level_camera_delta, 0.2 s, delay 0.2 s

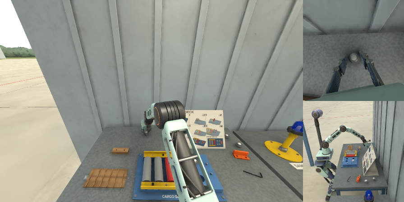R -48 621 721, -12 88 46, 97 0 25, 48. Base. Camera 664, 0 41 91, 100 0 0

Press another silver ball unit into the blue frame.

R500500500500500500460 B500500500
